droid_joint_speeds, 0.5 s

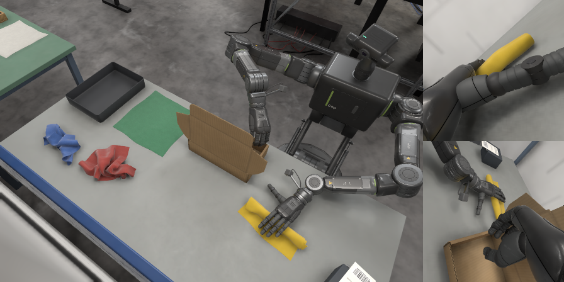R joints -47 118 77 107 109 -64 1, 494 -222 1004, 0 0 -100, 71 70 0, 25, tips 15 27 124, 21 67 125, 4 67 125, -13 67 121, -28 69 109. L joints 97 16 -108 83 15 -46 93, 687 -27 804, 47 -14 -87, -83 26 -49, 96, tips 122 -2 32, 26 -138 104, 4 -144 111, -16 -138 105, -38 -122 87. Torso joints 174. Base. Camera 1171 -32 1883, -51 -31 -80, -55 83 3

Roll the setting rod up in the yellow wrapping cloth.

[0.00, 0.00, 0.00, 0.00, 0.00, 0.00, 0.00, 0.73, 0.000, 0.000, 0.000, 0.000, 0.000, 0.000, 0.000, 0.000, 0.000, 0.000, 0.000, 0.000, 0.000, 0.000, 0.000, 0.00, -0.01, 0.00, -0.04, 0.01, 0.03, -0.01, 0.00, 0.000, 0.000, 0.000, 0.000, 0.000, 0.000, 0.000, 0.000, 0.000, 0.000, 0.000, 0.000, 0.000, 0.000, 0.000, 0.000, 0.000, 0.000, 0.000]
